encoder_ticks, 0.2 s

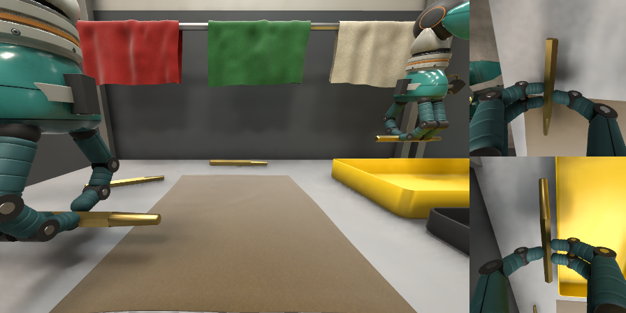R joints 85 74 -43 78 -97 99 23, 589 -399 87, 10 -1 -99, -99 1 -10, 8, tips 0 -14 130, 12 12 130, -12 11 131. L joints 83 65 -48 138 -87 101 89, 338 161 37, -2 0 -100, 100 -1 -2, 10, tips 0 15 130, 12 -12 131, -12 -12 131. Torso joints 412. Base. Head 0 13. Camera 193 0 135, 98 0 -22, 0 -100 0
3021,2889,1557,2933,943,3172,2307,8,0,-14,130,12,12,130,-12,11,131,2993,2786,1506,3614,1055,3199,3066,10,0,15,130,12,-12,131,-12,-12,131,412,0,0,2048,2049,2191

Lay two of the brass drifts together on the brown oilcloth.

3002,2906,1568,3019,974,3189,2373,0,0,-10,128,12,9,129,-12,9,130,3051,2730,1448,3584,1047,3188,3106,0,0,11,128,12,-9,129,-12,-10,129,412,0,0,2048,2049,2192
